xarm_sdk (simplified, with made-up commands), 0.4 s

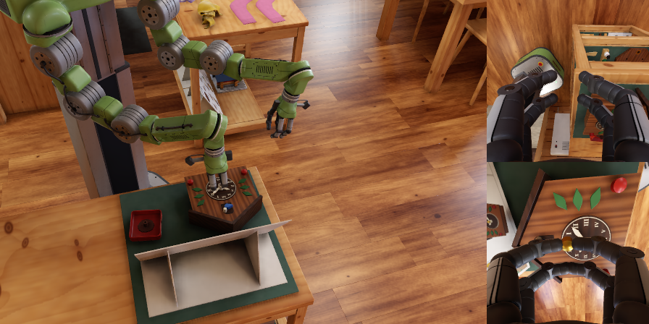R 578 -21 146, 2 3 -100, -83 56 0, 9, tips 17 -12 130, 18 12 130, -18 6 130, -18 -4 130. L 550 310 143, -14 -21 -97, 85 -52 -1, 27, tips 18 21 147, 18 -22 146, -18 -22 146, -18 22 146. Base. Camera 1287 -717 1277, -45 53 -72, 74 68 3
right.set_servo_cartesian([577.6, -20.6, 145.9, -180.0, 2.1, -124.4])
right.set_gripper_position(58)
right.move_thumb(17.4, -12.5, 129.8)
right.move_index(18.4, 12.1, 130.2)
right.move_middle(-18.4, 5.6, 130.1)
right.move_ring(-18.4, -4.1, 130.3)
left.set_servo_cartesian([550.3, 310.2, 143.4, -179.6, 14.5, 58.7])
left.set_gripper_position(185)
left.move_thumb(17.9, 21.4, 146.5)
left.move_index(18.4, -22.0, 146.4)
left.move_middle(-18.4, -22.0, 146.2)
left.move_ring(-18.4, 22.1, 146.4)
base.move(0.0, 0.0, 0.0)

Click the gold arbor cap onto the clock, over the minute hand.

right.set_servo_cartesian([575.1, 17.8, 137.2, -180.2, 2.9, -141.7])
right.set_gripper_position(0)
right.move_thumb(18.0, 2.5, 119.9)
right.move_index(17.4, -11.9, 114.2)
right.move_middle(-18.4, -17.5, 112.5)
right.move_ring(-18.4, 19.4, 112.2)
left.set_servo_cartesian([550.5, 310.3, 143.3, -179.6, 14.5, 58.7])
left.set_gripper_position(183)
left.move_thumb(18.1, 21.2, 145.8)
left.move_index(18.4, -21.3, 146.3)
left.move_middle(-18.4, -21.7, 146.0)
left.move_ring(-18.4, 21.3, 146.1)
base.move(0.2, -0.1, 0.0)
